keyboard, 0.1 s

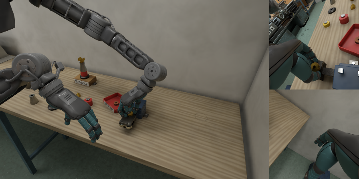R -164 397 383, 0 100 0, 92 0 -40, 96, tips 15 -12 123, 21 106 124, 4 106 125, -13 107 122. L -24 520 589, 1 100 0, 96 -1 26, 26, tips 16 -27 124, 24 -67 125, 6 -69 125, -10 -43 55. Base. Camera 597, 0 56 83, 100 1 0

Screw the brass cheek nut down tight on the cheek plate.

L> a1 q13
